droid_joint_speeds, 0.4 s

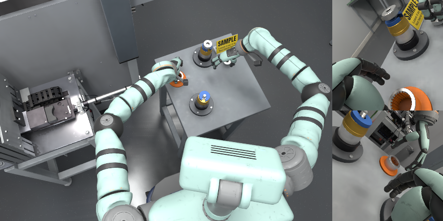R joints 53 64 -44 76 131 -78 -44, 551 -311 78, 0 1 -100, 25 97 1, 58, tips 12 4 105, 18 74 105, 3 74 106. L joints 86 15 -79 60 75 -49 55, 591 -123 61, -8 -13 -99, -84 54 0, 70, tips 13 2 105, 18 -80 106, 3 -80 105. Torso joints 199. Base. Camera 107 121 1155, 30 -12 -95, -34 -94 1

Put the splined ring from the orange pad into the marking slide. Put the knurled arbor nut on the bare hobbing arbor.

[0.33, -0.48, 0.01, -1.32, 0.25, -0.66, -0.72, 0.28, 0.000, 0.000, 0.000, 0.000, 0.000, 0.000, 0.000, 0.000, 0.000, 0.00, 0.01, 0.00, 0.02, -0.01, 0.00, 0.02, 0.12, 0.000, 0.000, 0.000, 0.000, 0.000, 0.000, 0.000, 0.000, 0.000, 0.000, 0.000, 0.000, 0.000]
